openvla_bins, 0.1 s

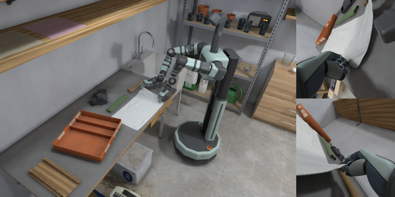R -58 -95 1955, -65 72 27, -68 -37 -64, 0, tips 14 40 102, 18 45 105, 3 40 106, -11 38 102. L 123 12 1884, -2 80 60, 82 -33 47, 1, tips 15 -44 96, 18 -56 104, 3 -58 103, -11 -64 102. Base. Camera 2039, 3 -78 -62

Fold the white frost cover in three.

128 128 128 128 128 128 0 128 128 128 128 128 128 128 128 128 128 128 128 127 128 128 128 128 128 17 127 130 129 127 127 128 128 128 129 128 127 128 128 128 128
